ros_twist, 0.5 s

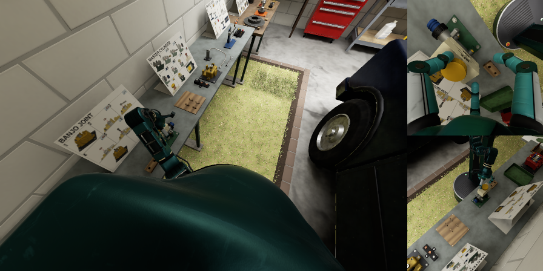R 317 390 174, 0 1 -100, -95 -31 0, 83, tips 0 -54 153, 41 24 153, -42 24 152. Base. Camera 92 26 801, 44 21 -87, 43 -90 0

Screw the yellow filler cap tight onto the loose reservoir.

twist: {linear: {x: -0.024, y: -0.036, z: 0.001}, angular: {x: 0.00, y: -0.01, z: 0.01}}
gripper: {position: 0.080}
thumb: {thumb_x: 0.000, thumb_y: 0.005, thumb_z: -0.001}
index: {index_x: 0.000, index_y: 0.000, index_z: 0.000}
middle: {middle_x: 0.000, middle_y: 0.000, middle_z: 0.000}
cmd_vel: {linear: {x: 0.000, y: 0.000}, angular: {z: 0.000}}
